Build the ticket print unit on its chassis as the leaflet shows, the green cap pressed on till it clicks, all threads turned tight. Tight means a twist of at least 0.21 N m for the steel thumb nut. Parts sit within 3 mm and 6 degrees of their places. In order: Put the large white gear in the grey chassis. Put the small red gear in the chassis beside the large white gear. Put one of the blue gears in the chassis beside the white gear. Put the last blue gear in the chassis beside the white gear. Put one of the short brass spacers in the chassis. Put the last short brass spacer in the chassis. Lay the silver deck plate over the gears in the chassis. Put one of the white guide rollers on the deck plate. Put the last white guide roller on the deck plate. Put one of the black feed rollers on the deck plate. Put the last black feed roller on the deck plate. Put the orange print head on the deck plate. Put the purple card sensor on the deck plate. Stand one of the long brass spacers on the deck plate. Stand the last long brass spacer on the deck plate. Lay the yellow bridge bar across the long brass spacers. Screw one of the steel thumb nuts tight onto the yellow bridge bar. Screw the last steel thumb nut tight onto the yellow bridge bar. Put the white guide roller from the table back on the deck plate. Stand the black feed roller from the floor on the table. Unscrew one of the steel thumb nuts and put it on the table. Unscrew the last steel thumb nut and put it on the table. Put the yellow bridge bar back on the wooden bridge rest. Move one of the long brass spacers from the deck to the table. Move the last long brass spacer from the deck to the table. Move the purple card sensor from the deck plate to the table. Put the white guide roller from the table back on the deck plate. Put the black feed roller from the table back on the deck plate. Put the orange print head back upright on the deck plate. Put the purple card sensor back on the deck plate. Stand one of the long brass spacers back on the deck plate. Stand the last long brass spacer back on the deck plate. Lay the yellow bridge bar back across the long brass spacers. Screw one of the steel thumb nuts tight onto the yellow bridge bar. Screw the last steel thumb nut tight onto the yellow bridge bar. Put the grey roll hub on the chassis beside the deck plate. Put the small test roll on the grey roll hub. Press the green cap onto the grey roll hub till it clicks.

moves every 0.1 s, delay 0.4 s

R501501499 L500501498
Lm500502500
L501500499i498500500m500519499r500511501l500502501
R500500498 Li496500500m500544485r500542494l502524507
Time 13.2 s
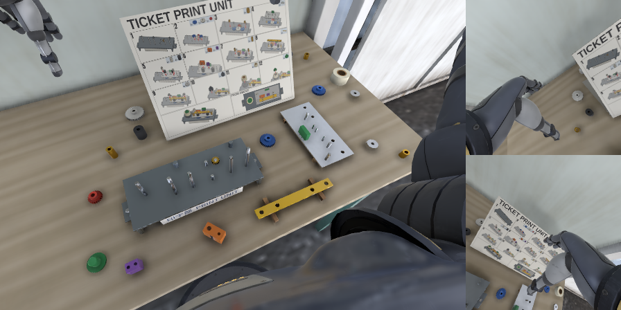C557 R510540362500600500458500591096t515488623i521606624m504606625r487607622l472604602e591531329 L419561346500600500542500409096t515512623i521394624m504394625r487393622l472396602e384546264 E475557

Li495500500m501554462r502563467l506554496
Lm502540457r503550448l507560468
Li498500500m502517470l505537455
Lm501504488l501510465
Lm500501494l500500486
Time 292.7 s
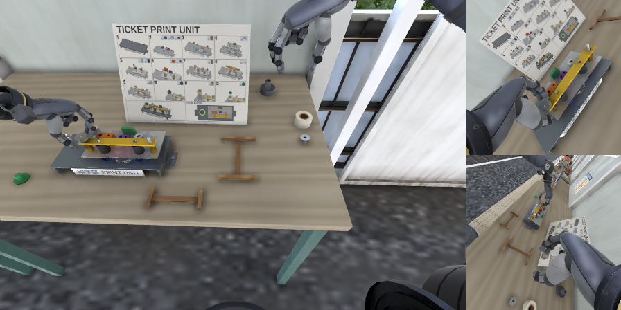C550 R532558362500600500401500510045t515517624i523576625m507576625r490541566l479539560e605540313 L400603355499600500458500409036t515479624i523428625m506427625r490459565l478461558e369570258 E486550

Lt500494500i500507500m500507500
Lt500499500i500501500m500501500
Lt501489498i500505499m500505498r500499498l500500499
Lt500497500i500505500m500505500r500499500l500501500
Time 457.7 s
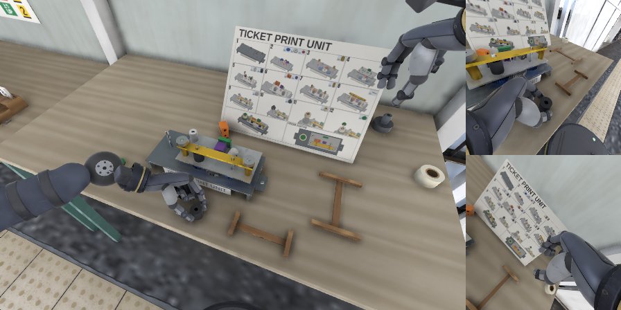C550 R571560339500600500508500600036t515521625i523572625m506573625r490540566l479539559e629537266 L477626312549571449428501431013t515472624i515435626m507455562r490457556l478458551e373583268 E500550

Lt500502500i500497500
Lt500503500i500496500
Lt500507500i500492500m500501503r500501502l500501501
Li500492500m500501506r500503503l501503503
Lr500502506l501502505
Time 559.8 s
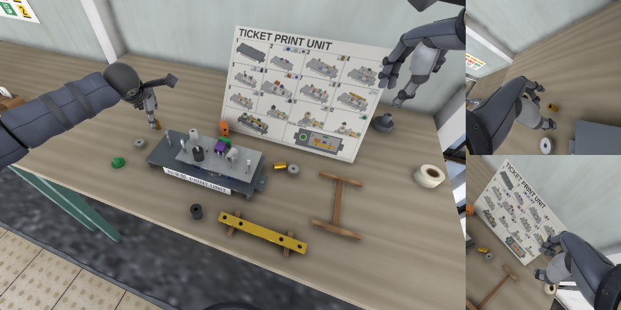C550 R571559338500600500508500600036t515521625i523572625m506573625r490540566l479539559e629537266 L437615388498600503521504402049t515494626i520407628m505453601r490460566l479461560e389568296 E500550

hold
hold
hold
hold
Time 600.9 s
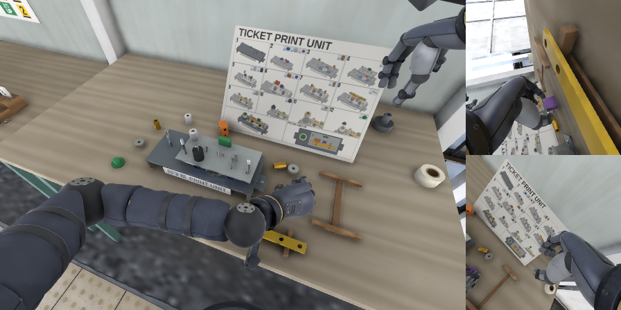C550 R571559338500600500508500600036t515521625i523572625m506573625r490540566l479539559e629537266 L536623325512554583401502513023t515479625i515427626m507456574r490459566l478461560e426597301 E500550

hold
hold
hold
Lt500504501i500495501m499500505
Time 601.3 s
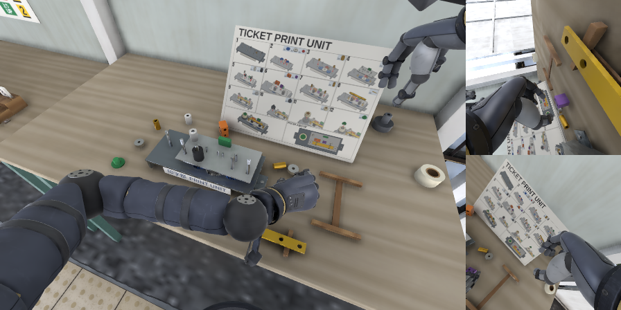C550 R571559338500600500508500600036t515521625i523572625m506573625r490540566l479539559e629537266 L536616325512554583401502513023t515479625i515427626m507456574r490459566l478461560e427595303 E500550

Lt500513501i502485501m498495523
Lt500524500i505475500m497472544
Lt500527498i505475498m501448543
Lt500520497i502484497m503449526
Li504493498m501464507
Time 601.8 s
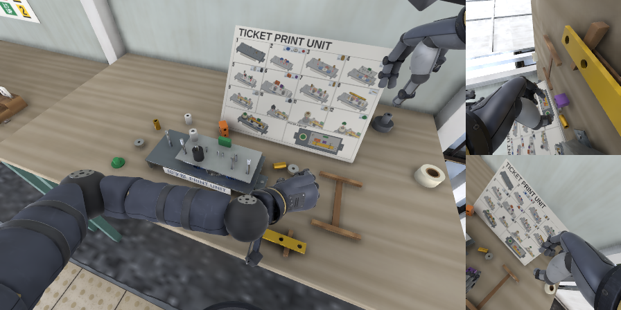C550 R571559338500600500508500600036t515521625i523572625m506573625r490540566l479539559e629537266 L536616325511554583401502512027t515482625i515423627m506457577r490459566l478461560e427595303 E500550

Lm500483500
hold
L498499498t500492501i501504501m500504499
L498491498t500484501i500512501m500511500
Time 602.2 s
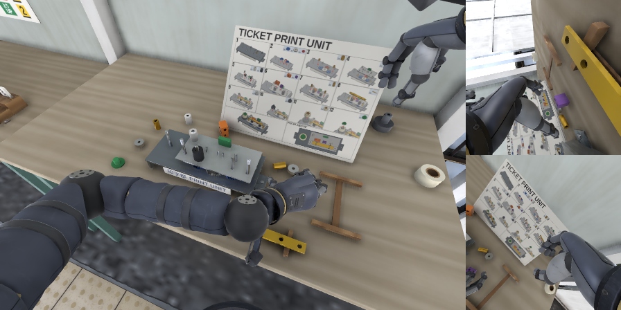C550 R571559338500600500508500600036t515521625i523572625m506573625r490540566l479539559e629537266 L536616325511554583401502512091t515509624i520397625m506410625r490459566l478461560e427595303 E500550

L498480500t500485501i500513501m500512500
L496466502499500500500t500488500i500511500m500512500e507475515
L492457506498499500500t500487500i500511500m500512500
L482459516495496500500t500486500i500511500m500512500
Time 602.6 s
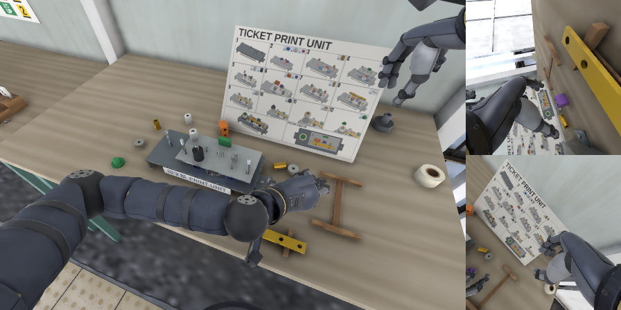C550 R571559338500600500508500600036t515521625i523572625m506573625r490540566l479539559e629537266 L536616325511554583401502512095t515507624i524397625m506398625r490459566l478461560e427595303 E500550

L472469526491494501500t500494500i500511500m500512500
L465483533487492501500t500497500i500506500m500505500
L463494535485490501500t500498500i500505500m500505500
L463501535484490500500i500504500m500503500
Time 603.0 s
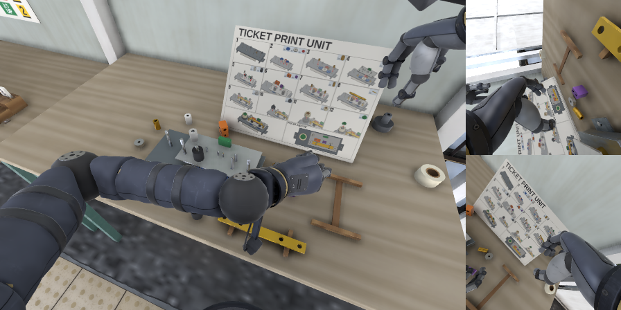C550 R571559338500600500508500600036t515521625i523572625m506573625r490540566l479539559e629537266 L534600327510556582401502511060t515489624i524414626m506414625r490459566l478461560e427586308 E500550

L464503535484490499500t500499500i500502500m500502500
L463504535484489499500t501493499i500505499m500504499r500500499l501500499
L463504535485489499500t500498500i500502500m500501500r500501500l501500500
L463504535485490498500i500499500r500500501
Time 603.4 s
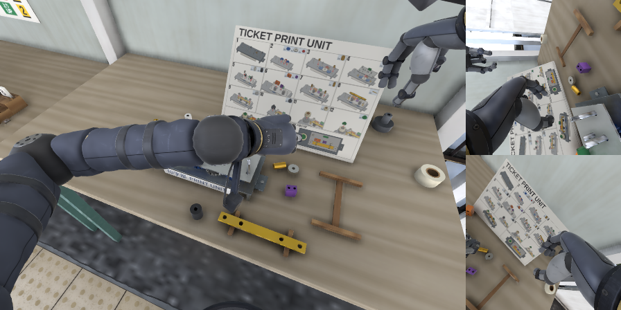C550 R571559338500600500508500600036t515521625i523572625m506573625r490540566l479539559e629537266 L521594340501569572400502500047t515484624i524422626m506422625r490459566l478461560e417576309 E500550

L463504534485490497500t500502500i500498500r500500501
L463504534485490496500
L463504535485490496500t500501500e504492504
L463505535485489495500
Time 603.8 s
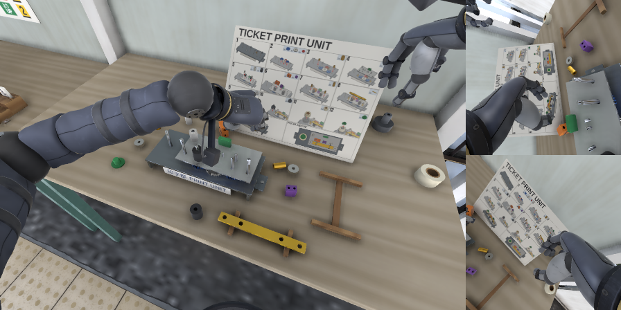C550 R571559338500600500508500600036t515521625i523572625m506573625r490540566l479539559e629537266 L503596356492586551402501482038t515479624i524427625m506426625r490460566l479461559e407573306 E500550

L463505535485489495500
L462506535485490494500
L462506535487490494500
L462513534489491495500
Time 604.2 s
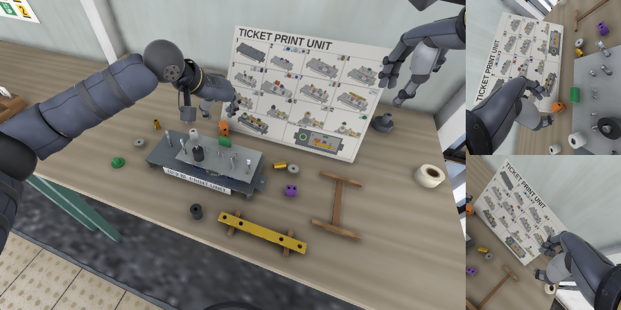C550 R571559338500600500508500600036t515521625i523572625m506573625r490540566l479539559e629537266 L488598371491595529405501467041t515481624i524425625m506425625r490460566l479461560e403570305 E500550

L465519531492494496500
L472527524495496497500
L480532515
L489530507500499500500
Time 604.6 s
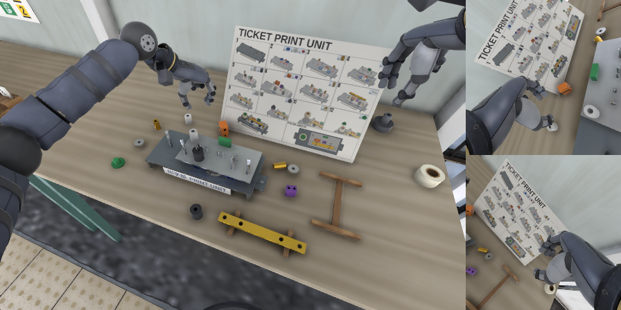C550 R571559338500600500508500600036t515521625i523572625m506573625r490540566l479539559e629537266 L472601385497600507412500453041t515481624i524425625m506425625r490460566l479461560e405569306 E500550

L495522501
L499512498
hold
hold
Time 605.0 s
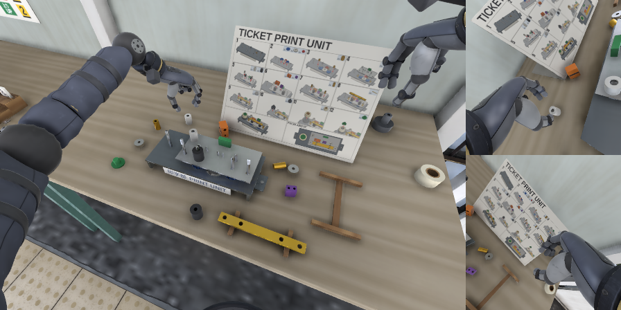C550 R571559338500600500508500600036t515521625i523572625m506573625r490540566l479539559e629537266 L462613395500600500414500449041t515481624i524425625m506425625r490460566l479461560e412571309 E500550

hold
L497506497t500496500i500504500m500504500
L497511496t500495500m500505500
L497514496t500495500i500505500m500505500
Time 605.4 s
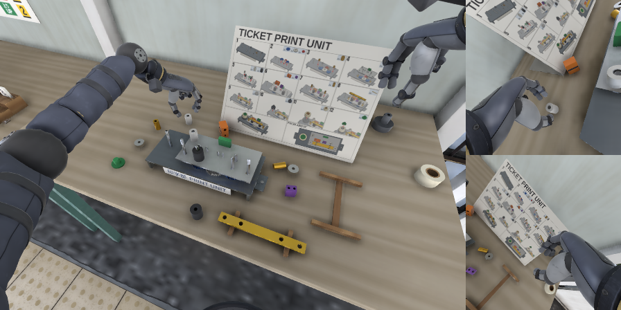C550 R571559338500600500508500600036t515521625i523572625m506573625r490540566l479539559e629537266 L462617395500600500414500449041t515481624i524425625m506425625r490460566l479461560e413573309 E500550

L499512497t500496500i500504500m500505500
Lt500496500i500504500m500505500
L500502498t500496500i500504500m500505500
Lt500496500i500504500m500505500
Lt500496500i500504500m500505500
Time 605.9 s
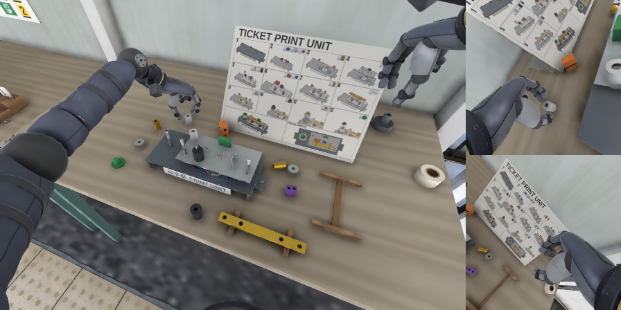C550 R571559338500600500508500600036t515521625i523572625m506573625r490540566l479539559e629537266 L461621395500600500414500449032t515477624i524429625m506430625r490460566l479461560e413575308 E500550

Lt500496500i500505500m500505500
Lt500496500i500505500m500505500
Lt500501500i500505500m500500499
Li500505500m500499499
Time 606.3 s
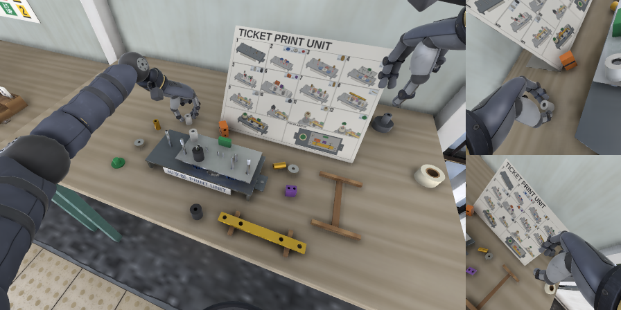C550 R571559338500600500508500600036t515521625i523572625m506573625r490540566l479539559e629537266 L461623395500600500414500449022t515472624i524435625m506436625r490460566l479461560e413576308 E500550

Lt500492498i500502499m500504498r500500499
Lt501485496i499503498m500507498r500500497l500500497
L498499498t501489497i499501499m500505499
L499491497t501489497i499503499m500506498r500500497
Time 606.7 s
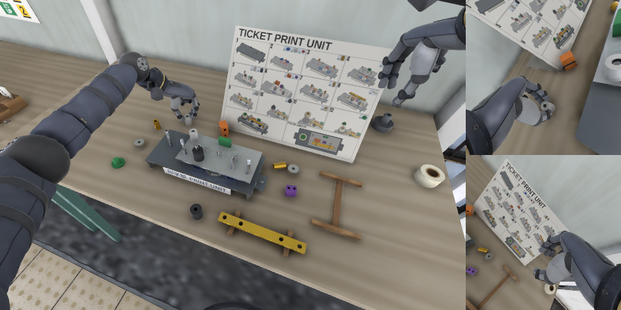C550 R571559338500600500508500600036t515521625i523572625m506573625r490540566l479539559e629537266 L461622395500600500414500449017t515471625i524440626m506439626r490460566l479461560e413576308 E500550

L501481496t500489497i499505498m500507497r500500497l501500498e506487506
L506470489t500488497i499506498m500508497r500500497l501499498
L512465480500501500500r500500497l501499498
L519467470500503500500r500500497l500500498
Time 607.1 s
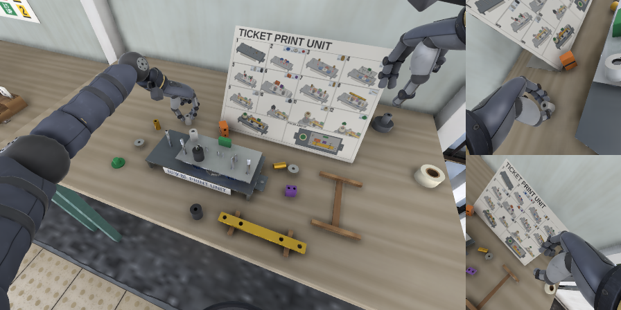C550 R571559338500600500508500600036t515521625i523572625m506573625r490540566l479539559e629537266 L461622395500600500414500449015t516469624i524440625m506439625r490460564l479461557e413576308 E500550

L525473464500504500500t500485496i499506498m499508497l500500498
L528478461500504500500t500484495i499507498m499509496r500499497l500500498
L529482459499504500500t500483495m499510496l500499498e500495501
L529483458499504499500e502494503
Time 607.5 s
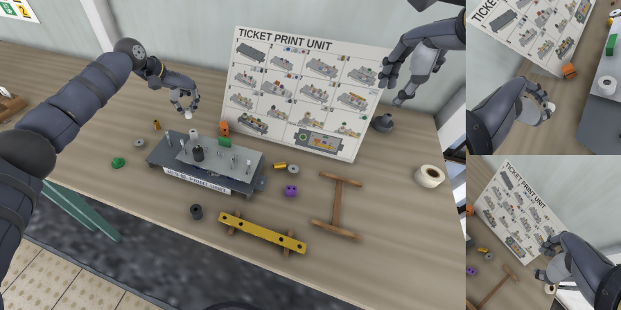C550 R571559338500600500508500600036t515521625i523572625m506573625r490540566l479539559e629537266 L464611391500600500414500449014t516469624i524440625m507440625r490460560l479460555e408572307 E500550

L529483459500505499500r499499499
L529483459500505500500l500499499
L529484458499504500500
L529487458499504499500m500510495r500498499
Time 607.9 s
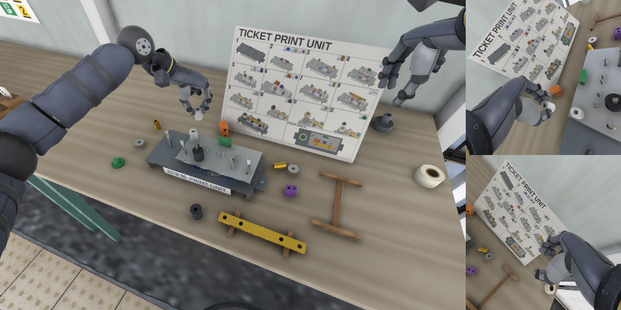C550 R571559338500600500508500600036t515521625i523572625m506573625r490540566l479539559e629537266 L476601375499600500411500454014t516469624i524440625m506440626r490459557l479460552e403570304 E500550

L529493460500504499500
L524505466
L518516473499501500500
L509520484
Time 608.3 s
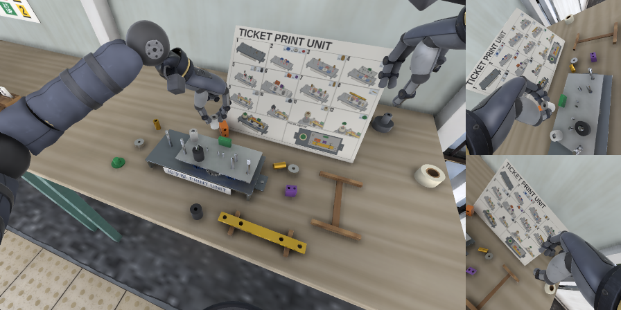C550 R571559338500600500508500600036t515521625i523572625m506573625r490540566l479539559e629537266 L489593358500600500408500460014t516469624i524440625m506440626r490458556l478458551e402569305 E500550

L503518494
L499511498
L498505499
hold
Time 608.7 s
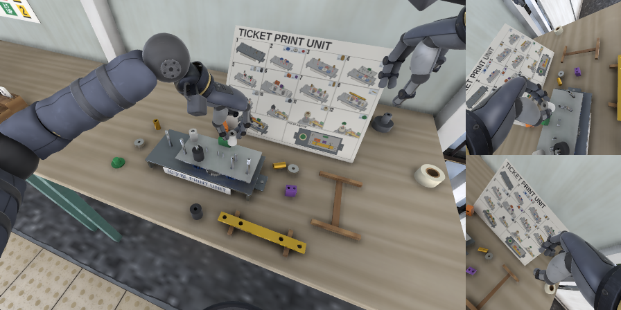C550 R571559338500600500508500600036t515521625i523572625m506573625r490540566l479539559e629537266 L500594344500600500407500463014t516469624i524440625m506441625r490457556l478458551e404570306 E500550

L499500499
L499500499501500500500
L500501499503500499500
L500502498505500499500
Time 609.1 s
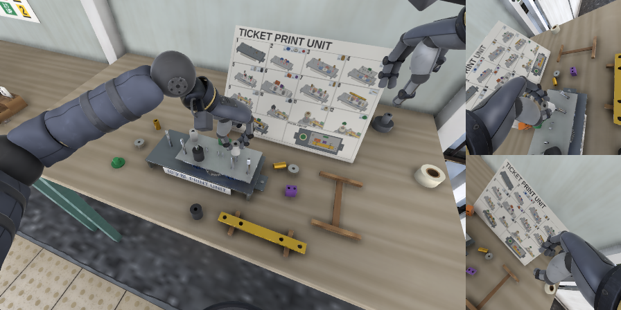C550 R571559338500600500508500600036t515521625i523572625m506573625r490540566l479539559e629537266 L501599342500600499407500464014t516469624i524440625m506441625r490457556l478458551e404573305 E500550

L499504498
L499506498502500500500
L499507499
L499508499501500500500
L498512499e506502502
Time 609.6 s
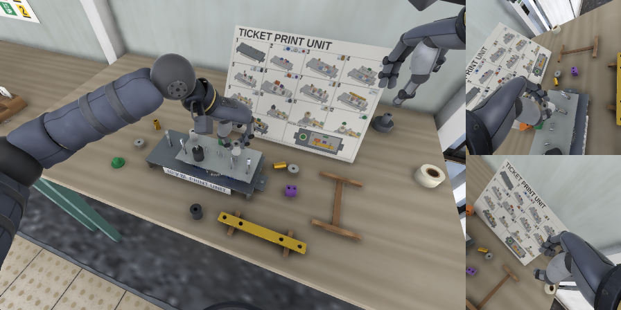C550 R571559338500600500508500600036t515521625i523572625m506573625r490540566l479539559e629537266 L501599342501600503407502464014t516469624i524440625m506441625r490457556l478458551e404574304 E500550

L498515498
L499514499t499483495
L499512499
L499507498
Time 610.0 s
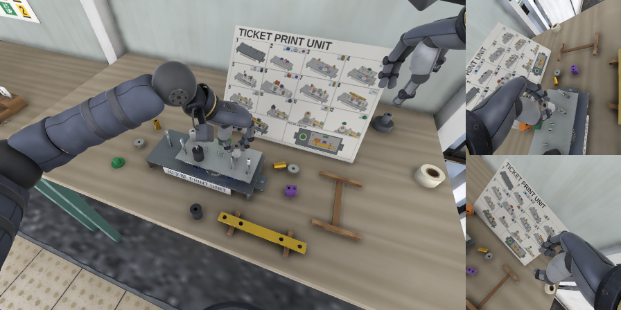C550 R571559338500600500508500600036t515521625i523572625m506573625r490540566l479539559e629537266 L501601342501600505407502464014t516469624i524440625m506441625r490457556l478458551e404575304 E500550

hold
hold
L499501499
Lt499487496i499505498m500508496
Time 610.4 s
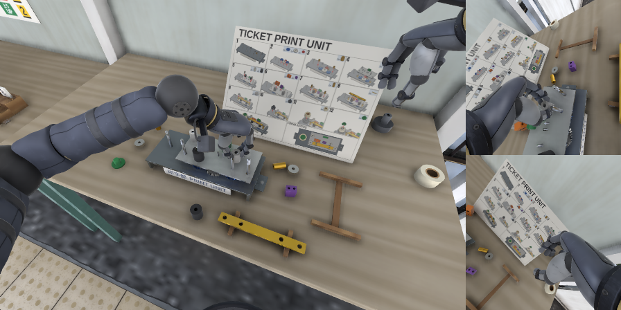C550 R571560338500600500508500600036t515521625i523572625m506573625r490540566l479539559e629537266 L501607343501600506407503464014t516469624i524440625m506441625r490457556l478458551e403577303 E500550

L499500499t500496499i500502500m500503499
Lt500501500i500499500m500499500
Lt500502500i500498500m500498500
Lt500503500i500497500m500497500
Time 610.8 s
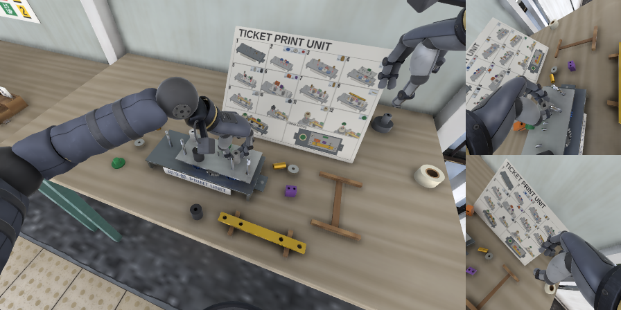C550 R571560338500600500508500600036t515521625i523572625m506573625r490540566l479539559e629537266 L501608342501600506407503464014t515469625i524440625m506440625r490457556l478458551e403578302 E500550

Lt500504500i500496500m500496500
Lt500504500i500494500m500494500r500502504l500502504
Lt500502500l500501503
Lr500502507l501502506
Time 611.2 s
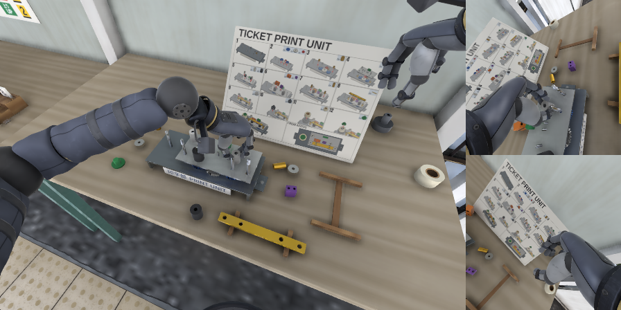C550 R571560338500600500508500600036t515521625i523572625m506573625r490540566l479539559e629537266 L501608342500600506407502464017t516471625i524439625m506439626r490457556l478458551e403577302 E500550

Lr500500504l500500503
Lr500500504l500500503
R498499498t500496500i500505500m500504500 L498499499l500500502
R494493497t500495500i500506500m500505500 L498491499r500500502
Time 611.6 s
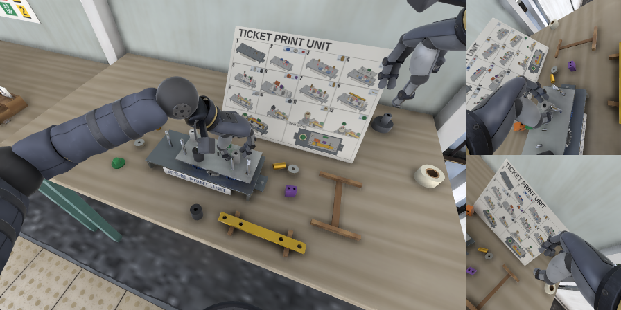C550 R571560338500600500508500600036t515521625i523572625m506573625r490540566l479539559e629537266 L501608342501600506407503464027t515475625i524433625m506433625r490459559l478460553e403577302 E500550

R486488495t500495500 L496481498r500500502
R471494491500498500500 L486472495500497500500l501500501
R457506487500495500500 L475468492500494500500r500501501
R449516485500492500500 L464470489499489500500
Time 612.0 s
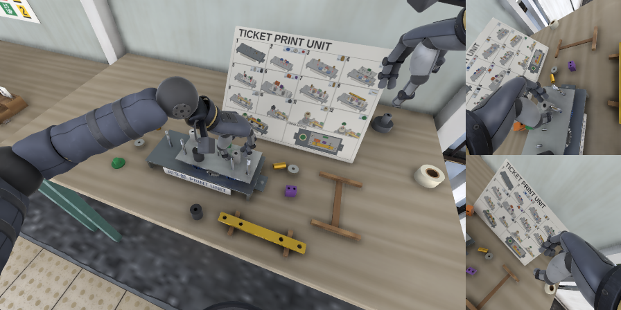C550 R571559338500600500508500600038t515520625i523573625m506574625r490540566l479539559e629537266 L501608342501600506407503464028t515475625i524432625m506432625r490459564l478460558e403577302 E500550

R448521485500489500500 L457477488498485500500l500501501
R449523485500487500500e488499519 L454483487498483499500
R450524485500486500500 L454486487499482499500
R450523485500486500500 L453487486499482500500e475487479
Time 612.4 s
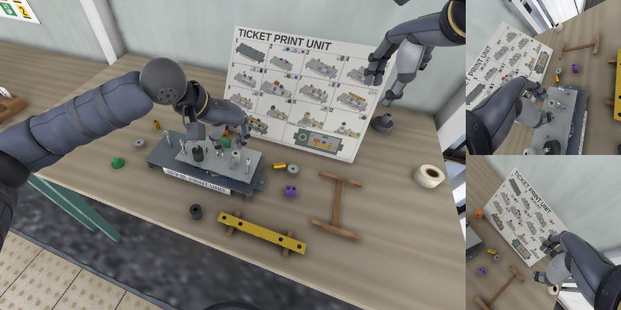C550 R563557336499600500506500600047t515516625i523578625m506578625r490540566l479539559e625533271 L497599341500600506408502461028t515475625i524432625m506432625r490459566l479460559e398572302 E500550

R450523485500486500500 L453486487498482500500e476485478
R450524484500486500500 L453487487498482500500
R450524484500486501500 L453487487499482500500
R450524485500486501500 L452488486499482500500
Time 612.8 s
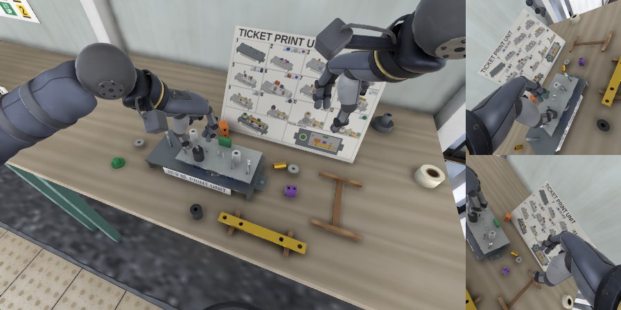C550 R540567329500600500487500599047t515516625i523578625m506578625r490540566l479539559e618531282 L478588336500600504421502439028t515475625i524432625m506432625r490460566l479461560e385567292 E500550

R450524485500485500500e470510525 L452488486498483499500
R449524485500486500500e469510524 L453491487498487499500
R450524485500486500500e468513522 L457495488499492500500
R451526485500487501500e467516519 L469503491500496500500
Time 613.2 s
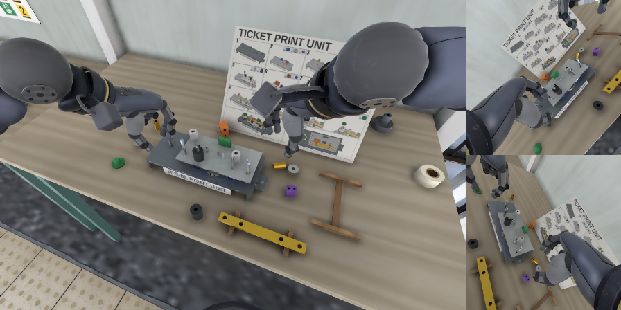C550 R519577323500600500466500594047t515516625i523578625m506578625r490540566l479539559e606532295 L458582330499600502440501420028t515475625i524432625m506432625r490460566l479461560e372561277 E500550

R454529486501488501500 L482508494
R461535488501490501500 L492508497
R469539491500494500500
R478543493500497500500
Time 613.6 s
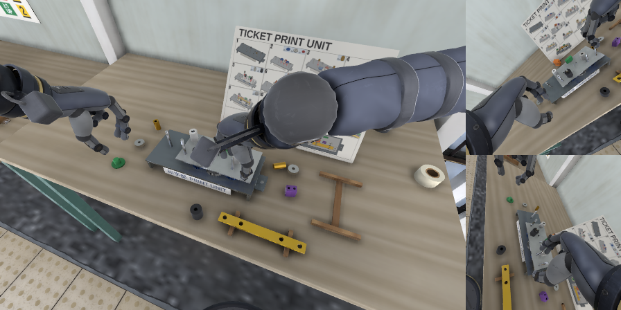C550 R498587317501600500447501585047t515516625i523578625m506578625r490540566l479539559e589535308 L439578325500600500457500410028t515475625i524432625m506432625r490460566l479461560e363556258 E500550

R486543495
R494535497e503522501
R498524498
R499512499
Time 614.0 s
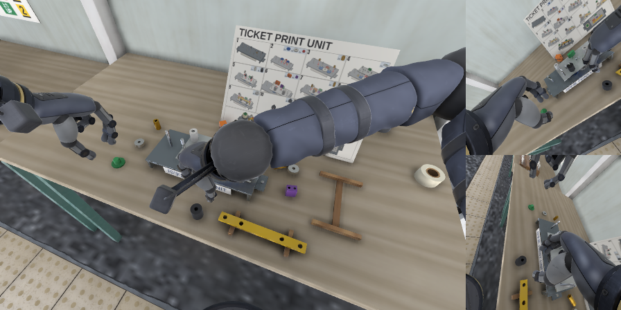C550 R483599313500600500436500577047t515516625i523578625m506578625r490540566l479539559e573543315 L435580324500600500458500409028t515475625i524432625m506432625r490460566l479461560e361555252 E500550

hold
hold
hold
hold
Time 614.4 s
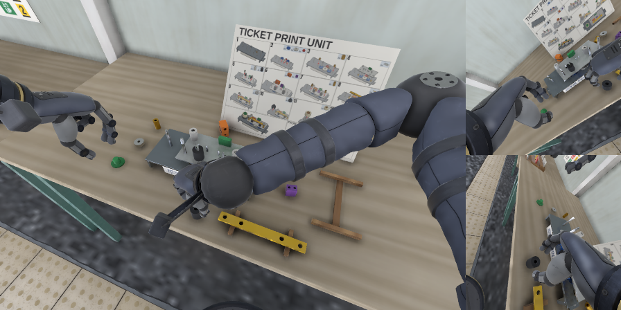C550 R478615311500600500435500576047t515516625i523578625m506578625r490540566l479539559e568552316 L435579324500600500458500409028t515475625i524432625m506432625r490460566l479461560e361555252 E500550

hold
L497502499
hold
L497502498
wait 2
R498507499t500506500i500496500m500496500
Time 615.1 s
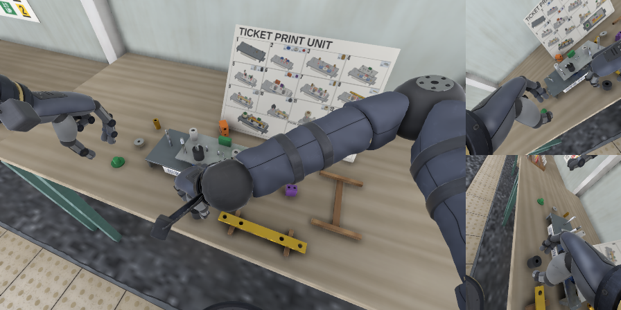C550 R478616311500600500435500576047t515516625i523578625m506578625r490540566l479539559e568553316 L435579324500600500458500409028t515475625i524432625m506432625r490460566l479461560e361555252 E500550

R497513499t500507500i500495500m500495500
R498515498m500495500
R499513498t500505500i500496500m500495500
R499508499t500504500i500496500m500495500
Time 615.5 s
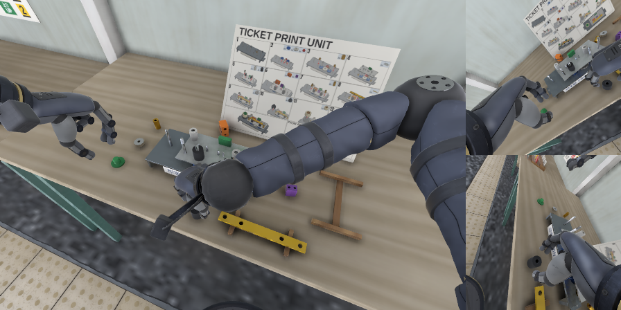C550 R478616311500600500435500576047t515516625i523578625m506578625r490540566l479539559e568553316 L435580324500600500458500409028t515475625i524432625m506432625r490460566l479461560e361554252 E500550

Rt500504500i500496500m500495500
Rt500505500i500496500m500495500
Rt500505500i500496500m500495500
Rt500505500i500496500m500495500
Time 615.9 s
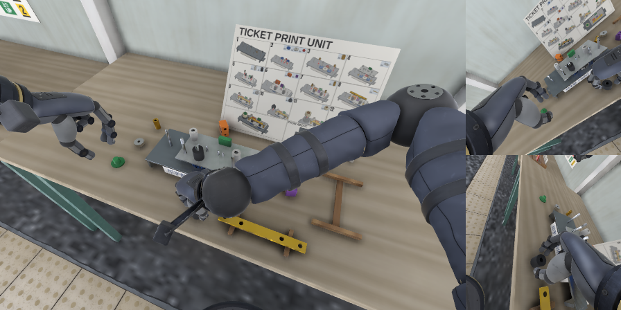C550 R477621311500600500435500576034t515523625i523573625m506572625r490540566l479539559e567557316 L435580324500600500458500409028t515475625i524432625m506432625r490460566l479461560e361554252 E500550

Rt500500499i500496500m501500500
Rt500499499i500496500m500501499
Rt500507499i500499500m500497499
Rt501514497i500498499m499493498r500500498l500500498
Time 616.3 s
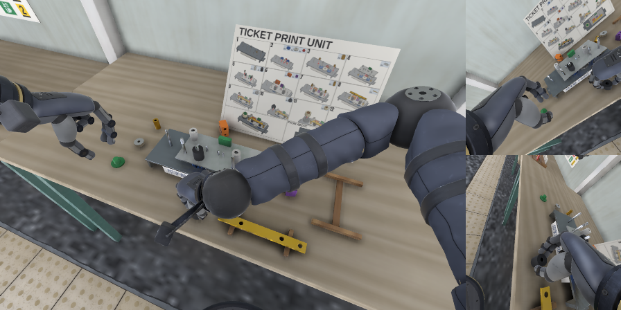C550 R477622311500600500435500576025t515527625i523568625m506566625r490540566l479539559e567558316 L435580324500600500458500409028t515475625i524432625m506432625r490460566l479461560e361554252 E500550

Rr500500497
Rt501512497i499495499m500493498l501500497
Rt501512497r500500497
R498502499i499494498m500492497r500500497l501500498
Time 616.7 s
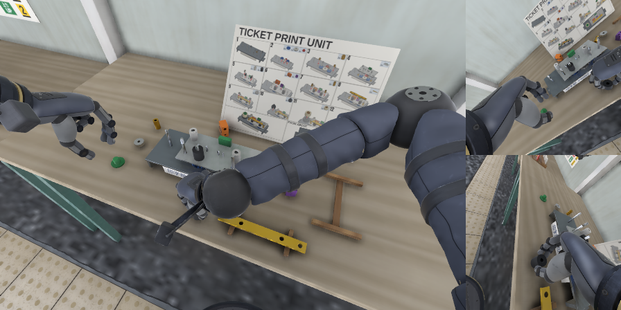C550 R477622311500600500435500576023t515527624i524565626m506565625r490540566l479539559e567558316 L435580324500600500458500409028t515475625i524432625m506432625r490460566l479461560e361554252 E500550

Rt501513496r500500497l500500498
R498502499499500500500t501514496r500500497l500500498
Rl500500498
Rt501515496r500501497l500501498
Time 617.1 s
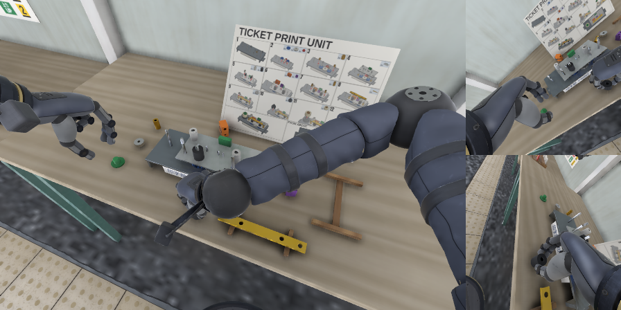C550 R477622311500600500435500576020t515530624i524566626m506565626r490540562l479540556e567558316 L435580324500600500458500409028t515475625i524432625m506432625r490460566l479461560e361554252 E500550

Rl500501498
R499497499
R500488499t501516495i499494498m500492497r499501499l500501499
R501478502501496500500l500501499
